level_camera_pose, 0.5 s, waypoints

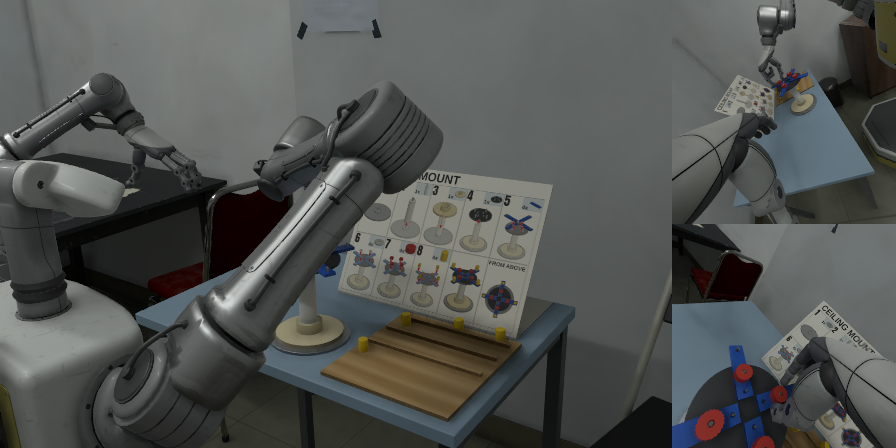R -41 423 1192, 1 100 -1, 32 1 95, 16, tips 15 28 134, 16 74 136, 7 46 79, -11 43 71. L -411 376 1430, 0 100 0, -93 0 38, 104, tips 6 35 118, 25 -136 118, 7 -137 118, -12 -138 114. Base. Camera 611, -1 31 95, 100 5 0
R490606548501600499532501595016t500500500i500500500m500500500r500500500 L397594607500600500407500538104t500500500i500500500m500500500r500500500 B500500500

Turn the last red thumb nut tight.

R490606548500600500433500575016m500501501 L397594608500600500407500538104
